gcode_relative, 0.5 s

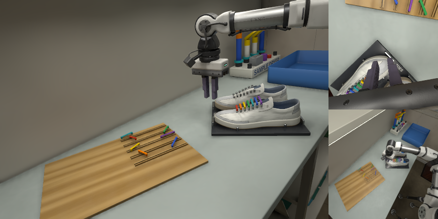R 669 -251 947, 1 1 -100, 100 8 1, 19. Base. Camera 261 297 1212, 71 -58 -40, -67 -72 -14

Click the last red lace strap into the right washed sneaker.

G91 G1 X85.3 Y95.3 Z-0.6 A0.0 B0.6 C-40.8 S19.3
